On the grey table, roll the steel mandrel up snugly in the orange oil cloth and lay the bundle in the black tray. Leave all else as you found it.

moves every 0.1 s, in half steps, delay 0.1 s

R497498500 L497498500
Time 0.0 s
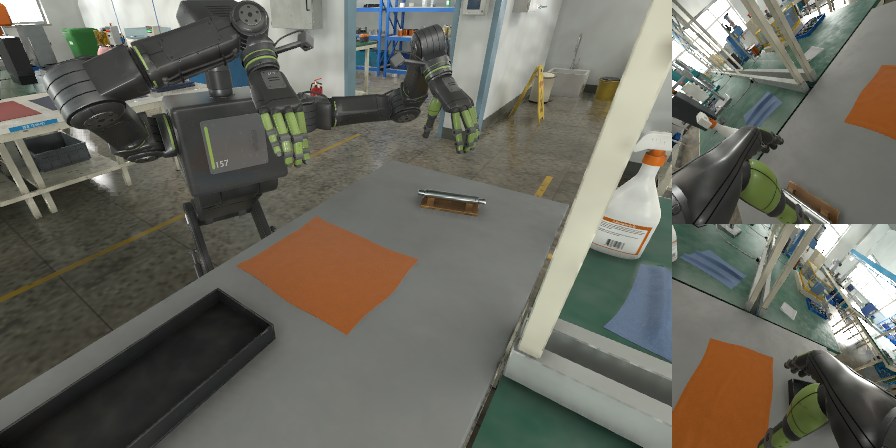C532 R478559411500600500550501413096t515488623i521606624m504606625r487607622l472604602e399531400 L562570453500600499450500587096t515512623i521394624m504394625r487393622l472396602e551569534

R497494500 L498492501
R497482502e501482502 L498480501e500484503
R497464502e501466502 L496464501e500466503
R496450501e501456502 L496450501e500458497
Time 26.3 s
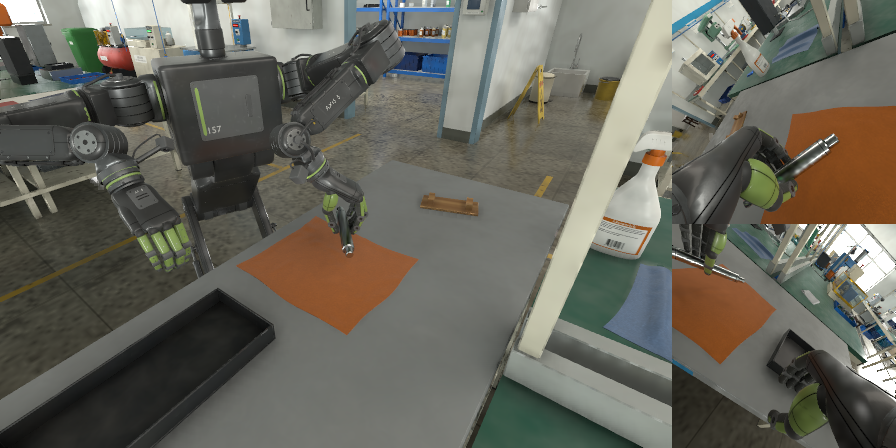C532 R423599384499600501580501440039t515520624i521574625m504575625r488575622l472577609e327549404 L502605414499600500400499501020t515472624i521437625m504437625r488437622l473440609e522521464

L472494498500538503500e497490502
L472492498500538503500
L472492498500538500500
L472492498500536500500
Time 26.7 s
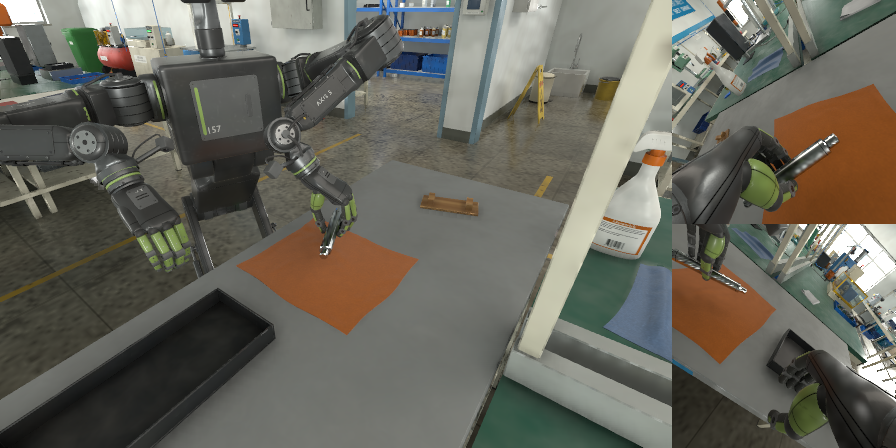C532 R423599384499600501580501440039t515520624i521574625m504575625r488575622l472577609e327548404 L496605413499600500404499530020t515472624i521437625m504437625r488437622l473440609e522519465

L470494496498536501500
L470494496498538501500
L472494498498538501500
L472492498498538501500e499492506
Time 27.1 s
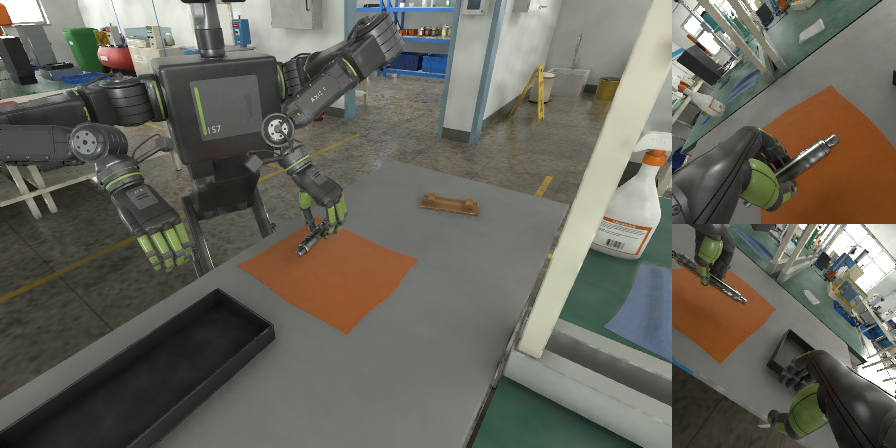C532 R423599384499600501580501440039t515520624i521574625m504575625r488575622l472577609e327548404 L489604412499600500417499555020t515472624i521437625m504437625r488437622l473440609e523519466

L472492498500538500500e498492504
L472494495500538500500e501496504
L473494497498536501500e505498507
L476492497498532501500e503498505
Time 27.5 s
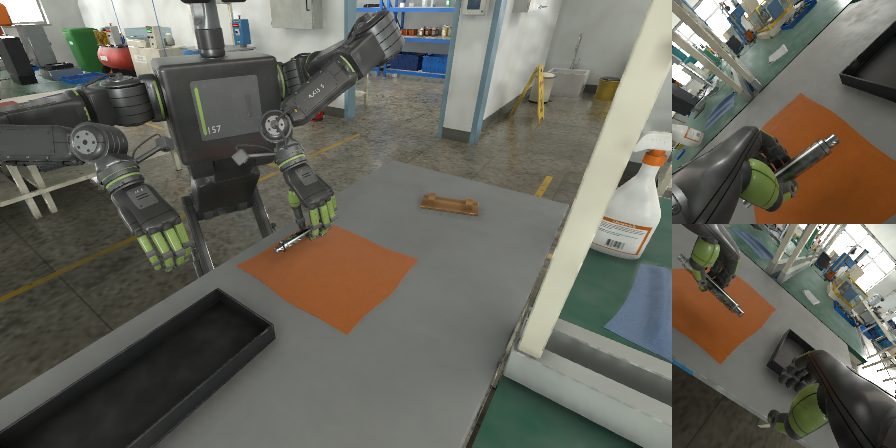C532 R423599384499600501580501440039t515520624i521574625m504575625r488575622l472577609e327549404 L483604410500600500436499576020t515472624i521437625m504437625r488437622l473440609e523518467

L482492498500524500500e502498503
L488494501501516502500e500498503
L494496502498508501500
L500494503498502501500
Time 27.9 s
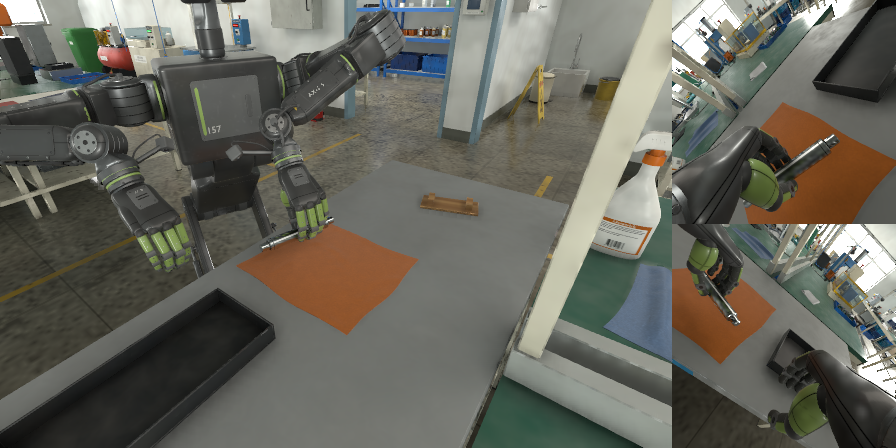C532 R423599384499600501580501440039t515520624i521574625m504575625r488575622l472577609e327549404 L479604410500600501449499586020t515472624i521437625m504437625r488437622l473440609e523517467

hold
hold
L500494503500500500500 B500499501
B500494509
